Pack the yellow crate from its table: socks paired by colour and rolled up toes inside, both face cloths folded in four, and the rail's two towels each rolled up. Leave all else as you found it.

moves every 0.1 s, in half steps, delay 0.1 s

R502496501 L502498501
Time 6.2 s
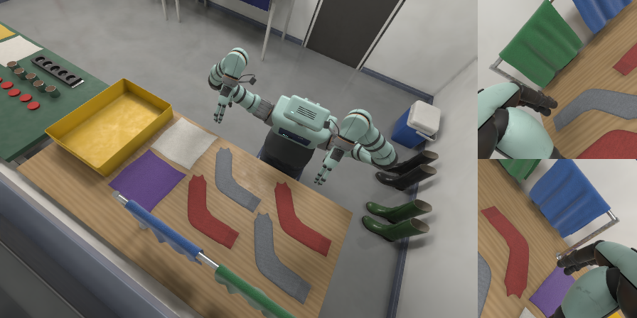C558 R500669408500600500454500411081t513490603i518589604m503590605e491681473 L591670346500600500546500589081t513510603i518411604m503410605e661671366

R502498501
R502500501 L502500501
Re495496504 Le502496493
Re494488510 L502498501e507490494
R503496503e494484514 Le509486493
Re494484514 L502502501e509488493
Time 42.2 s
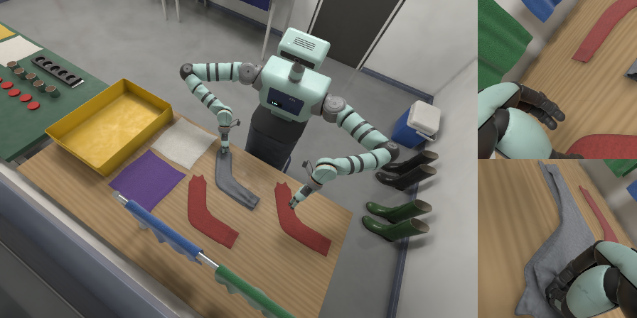C558 R504755419500600495501495400000t510543599i514545603m503546602e452690493 L581720336500600500567500574041t513487604i518434606m503434606e668674375

R501498502t503490506i503505503m501503503
Rt503493506i502502503m500500503
Rt502494504i501500501m500499502
Rt502500502i501497501m500497501
Rt501502500i500495500m500496500
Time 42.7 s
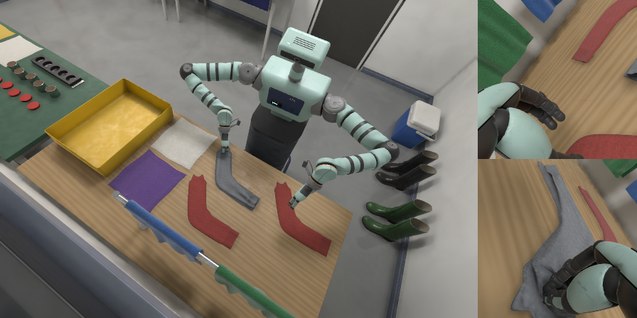C558 R505755419500600495501495400000t511538604i517546605m503546605e452689493 L581720336500600500567500574041t513487604i518434606m503434606e668674375

Rm500496500
Ri500493498m500495500
Rm500495500
Rt502508497i499492497m501497498
Rt504521491i498485493m501494496
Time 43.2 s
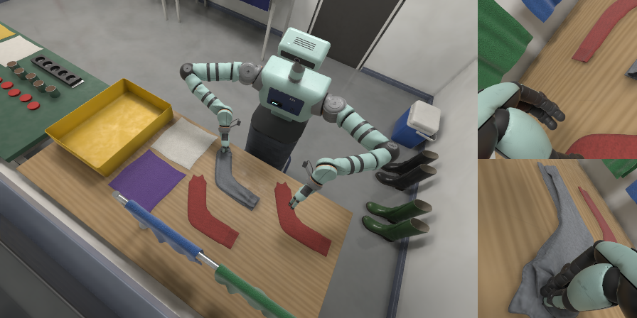C558 R505754418499600495501495400000t511537605i518542605m503542606e452689493 L581720336500600500567500574041t513487604i518434606m503434606e668674375

R499502502t506531484i497479489m501491494
Rt506530484i497480489m501491495
R501502502t506527485
hold
hold
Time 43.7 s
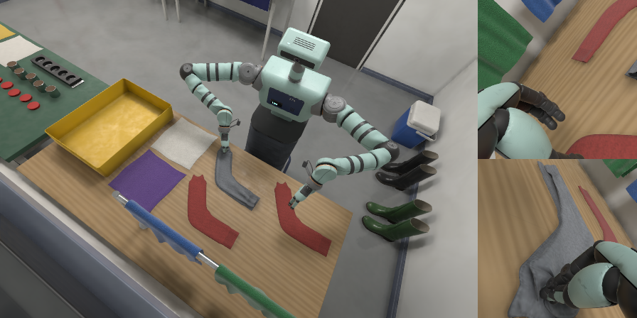C558 R504755418499600495501495400000t512542603i519539604m506542605e452689493 L581720336500600500567500574041t513487604i518434606m503434606e668674375

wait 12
R501496502t504526485i496482490
R501492502t503518491i497488494m498493497
R501486502t501499499i499500499m498501499
R501480504t500494501i499504501m498501501
R501478504t501487501i500508501m500507501
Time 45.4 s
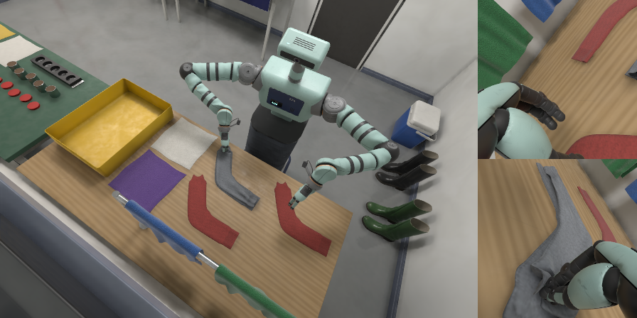C558 R504752419500600495501495400000t511541603i518541605m504544605e452687493 L581720336500600500567500574041t513487604i518434606m503434606e668674375

R501480502t501492502i500505501m500502501
R501482502t502488502i501509501m499507500
R501482504t501496501i499503500m499501500
R501482504t501492500i499507500m499506500
R501484504t500498500i499501500m500501500
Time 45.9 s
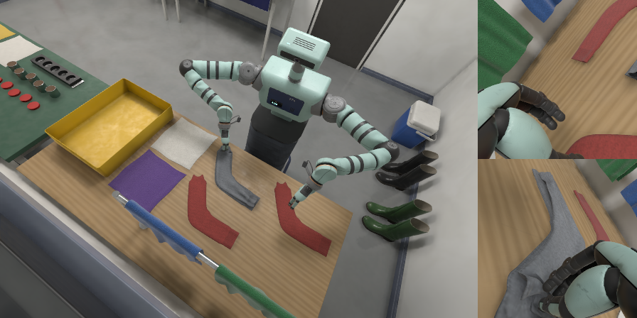C558 R504748419500600495501495400006t512531605i518548605m503549606e452685494 L581720336500600500567500574041t513487604i518434606m503434606e668674375

R501488504t500494500i500506500m500506500e500514508
R501492502t500490500i500510500m500510500e499532513
R499494502t500485500i500515500m500515500e501528510
Rt500486500i500514500m500513500e499510504
hold
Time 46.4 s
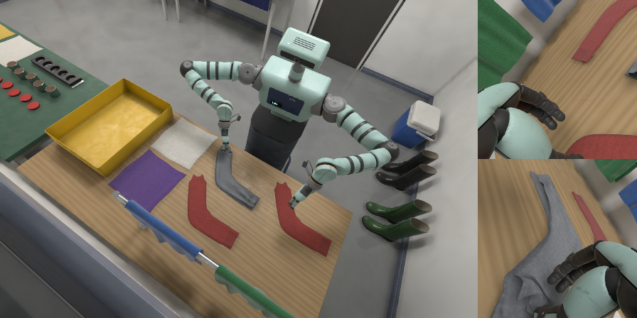C558 R504746419500600495501495400037t513515605i518564606m503565606e452688497 L581720336500600500567500574041t513487604i518434606m503434606e668674375

hold
hold
R501498502
R497498505e500506506 B500502500
R493498506 B500504500
R491496507 B500506500
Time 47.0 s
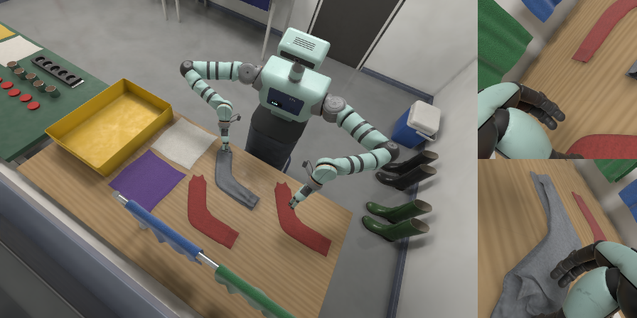C558 R504746420500600495501495400045t512511605i518568606m503568606e453688498 L581720336500600500567500574041t513487604i518434606m503434606e669674375

R490496509 B501508500
R489498512 B501509500
R484498511 B500511500
R479498514 B500512500
R480496516 B501513500
